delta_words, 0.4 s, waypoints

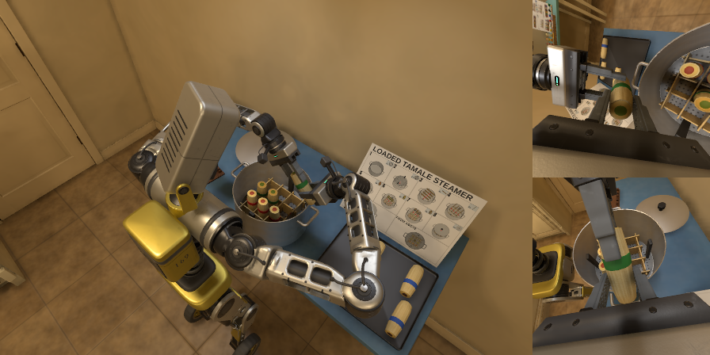R 123 822 622, -53 71 47, 66 0 75, 41. L 91 792 649, 53 71 -47, -53 71 47, 37. Base. Camera 1109, -1 77 64, 100 2 0

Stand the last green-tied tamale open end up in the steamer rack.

R open 17 L right 0 tipaway 0 close 5 B500500500
